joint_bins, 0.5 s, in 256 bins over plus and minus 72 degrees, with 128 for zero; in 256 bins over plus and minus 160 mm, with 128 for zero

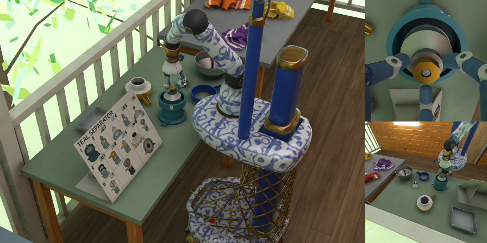R joints -57 31 -68 132 45 45 164, 391 -5 918, 0 1 -100, -89 45 0, 47, tips 0 -31 147, 27 16 146, -28 16 147. Torso joints 542. Base. Camera -616 1555 2242, 40 -66 -64, -85 -52 1

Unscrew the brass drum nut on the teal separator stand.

128 128 128 128 128 128 128 27 128 137 128 119 122 128 137 123 128 128 128 128 128
